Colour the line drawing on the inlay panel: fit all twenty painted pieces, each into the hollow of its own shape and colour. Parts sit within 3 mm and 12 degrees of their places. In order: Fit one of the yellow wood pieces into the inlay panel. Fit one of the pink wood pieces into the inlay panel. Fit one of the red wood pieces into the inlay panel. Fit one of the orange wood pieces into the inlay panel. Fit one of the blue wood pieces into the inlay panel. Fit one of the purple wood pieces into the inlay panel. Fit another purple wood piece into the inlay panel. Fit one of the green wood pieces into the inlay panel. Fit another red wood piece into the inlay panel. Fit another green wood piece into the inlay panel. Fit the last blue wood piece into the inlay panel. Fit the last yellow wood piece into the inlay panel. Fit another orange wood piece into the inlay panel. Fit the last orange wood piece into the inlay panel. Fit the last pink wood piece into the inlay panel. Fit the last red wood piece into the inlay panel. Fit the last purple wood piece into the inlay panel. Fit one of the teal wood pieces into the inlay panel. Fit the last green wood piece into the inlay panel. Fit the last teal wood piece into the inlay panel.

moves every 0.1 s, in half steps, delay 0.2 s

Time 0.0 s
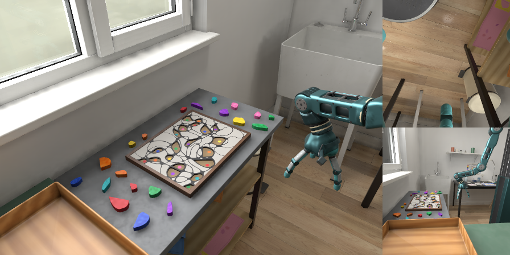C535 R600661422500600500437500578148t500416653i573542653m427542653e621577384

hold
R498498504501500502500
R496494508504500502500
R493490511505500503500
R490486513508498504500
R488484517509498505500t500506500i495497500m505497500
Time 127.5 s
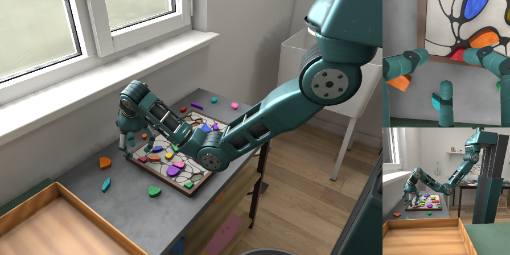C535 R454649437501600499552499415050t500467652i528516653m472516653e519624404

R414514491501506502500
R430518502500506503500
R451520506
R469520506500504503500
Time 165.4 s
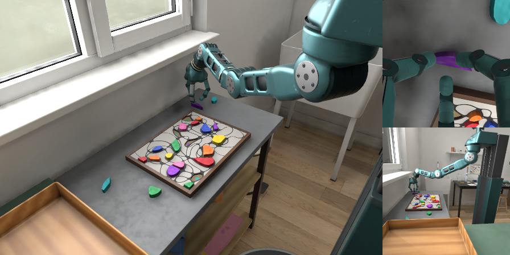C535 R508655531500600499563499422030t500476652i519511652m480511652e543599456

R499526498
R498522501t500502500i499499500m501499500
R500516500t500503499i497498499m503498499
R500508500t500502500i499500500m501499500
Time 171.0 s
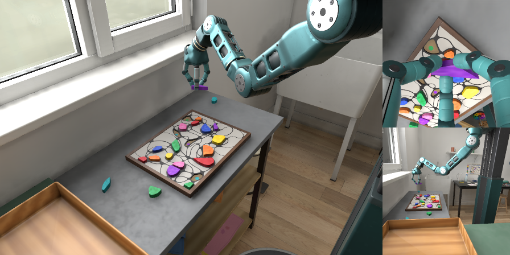C535 R507627504500600500591500458018t500485652i516509652m484509652e548591440

R481546398497438500500i496497498m505495497
R482550400497438500500i496497498m505495497
R483556404497438500500m505495497
R486558414498444501500i496497498m505495497
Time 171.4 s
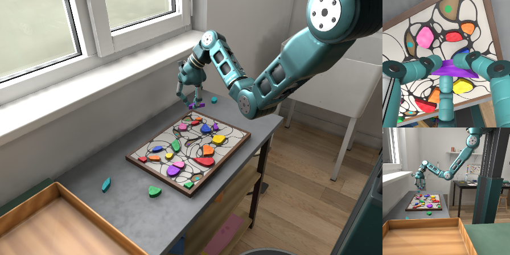C535 R503635482500600501600500502018t500485652i516509653m484509653e549600427

R487556429498454501500i496497498m505495497
R491548446498466501500i496497498m505495497
R494538467497478500500i497497498m505495497
R497524480499486498500i497497498m504495498
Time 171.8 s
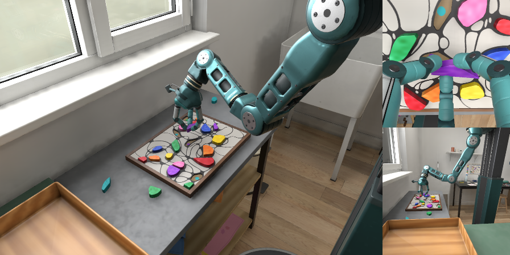C535 R500647464500600500591500541018t500485652i516509653m484509653e551606417

R499510493i496497498m504495498
Ri496497498m504495497
R500500500498502501500i496497498m505495497
Ri496497498m505495497
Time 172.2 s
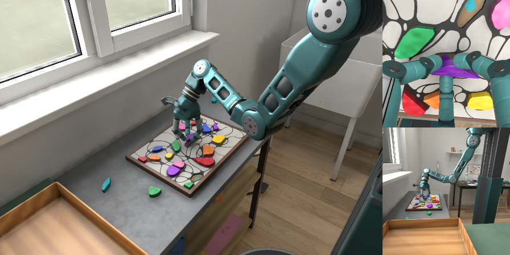C535 R499653459500600500586500552019t500485652i516509652m484509653e551607415

Ri497497498m505495498
R498500501500508500500i497497498m505495498
R497502502500524500500i497497499m505495498
R498504501500528500500i497497498m505495497
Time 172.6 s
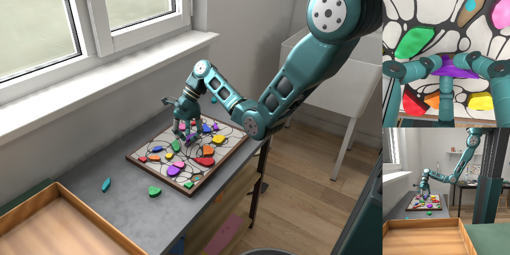C535 R499653459500600499586500551018t500485652i516509652m484509652e551607415

R500506500500518500500i496497498m505495497
R500506500i496497498m505495497
R500510500m504495497
R500512500i497497499m504495498
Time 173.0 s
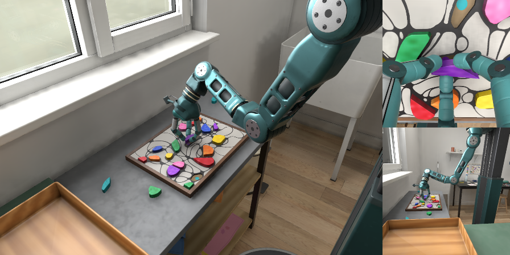C535 R499654459500600499593500537018t500485652i516509652m484509653e552608413

R500510500i497497499m505495498
R500508500i497497499m505495498
R500506500i496497498m505495497
R500504500i496496498m505495497
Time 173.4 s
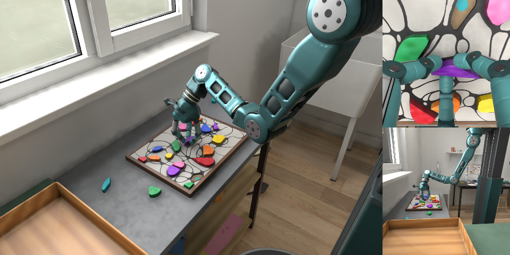C535 R499656459500600499593500537019t500485652i517510652m484509653e552608413

Ri496496498m505495497
Ri497496498m504495497
Ri497496498m504495497
Ri497496498m505495497
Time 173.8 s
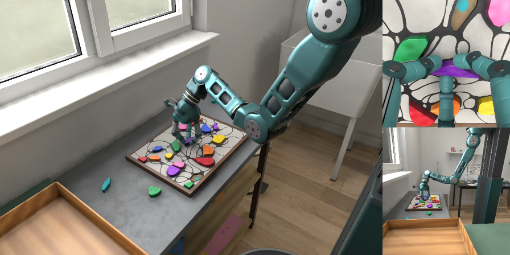C535 R499657459500600499593500537018t500485652i516509652m484509653e553608412

Rt500501500i498498499m503497499
Rt500501500i500499500m501500500
Rt500499500i501500500m499500500
Rt500498500i502501500m499501500
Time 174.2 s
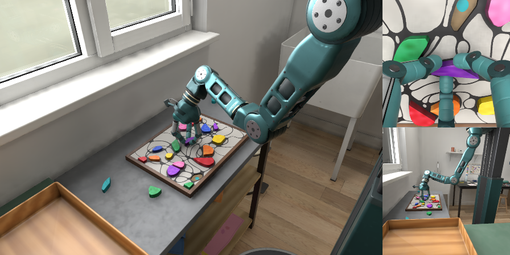C535 R499657459500600499593500537019t500485652i516509652m484509652e553608412

Rt500497500i502501500m498501500
Rt500497500i503501500m498501500
hold
Ri499500500
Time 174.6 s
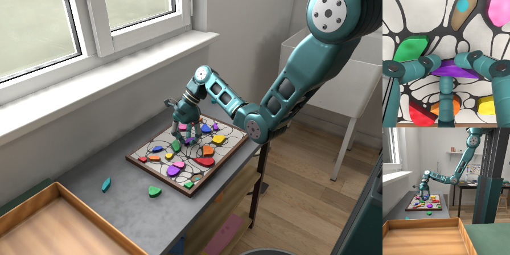C535 R499657459500600499593500537022t500483652i518511652m482510653e553608412

hold
hold
R495476497
R486456488
R457460468500504500500t500498500
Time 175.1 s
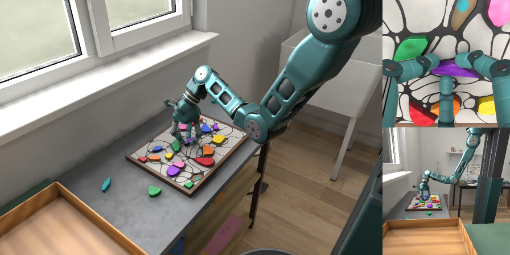C535 R499656459500600499593500537025t500481652i518511652m481511653e553608412

R428480445500508500500t500496500i502501500m499501500
R411492433502510499500t500496500
R407498431500512500500
R406498429500514500500
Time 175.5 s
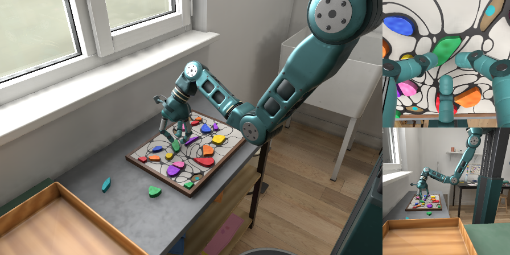C535 R488649451500600499594500534028t500478652i519511652m481511653e549607411

R409498430500514500500
R411500430500514503500
R410500431500516503500
R409500430501516502500
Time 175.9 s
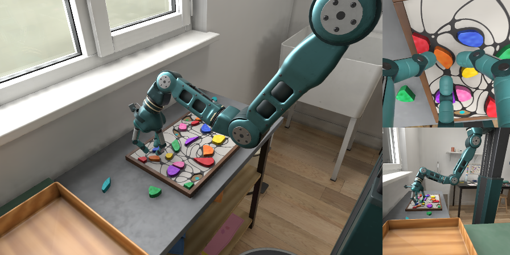C535 R468649436501600500597499524030t500477652i520512652m480512653e541606406

R409500430501518502500
R414506433500518503500
R420512441498518501500
R438522454500514500500
